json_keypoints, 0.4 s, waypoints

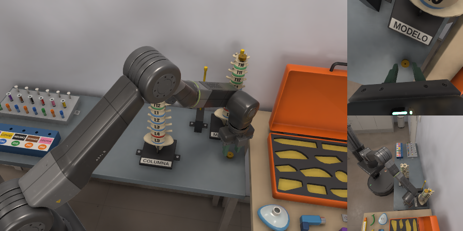R 717 -107 40, 0 0 -100, 93 -36 0, 38. Base. Camera 110 -445 903, 47 50 -72, 75 -66 3
{"arm": {"points": [716.9, -106.8, 160.4, 689.7, -96.2, 40.4, 744.3, -117.2, 40.4]}, "base": [0.0, 0.0, 0.000]}

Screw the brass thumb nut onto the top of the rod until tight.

{"arm": {"points": [716.5, -106.6, 135.0, 689.5, -96.0, 15.0, 744.0, -117.0, 15.1]}, "base": [0.1, -0.1, 0.000]}
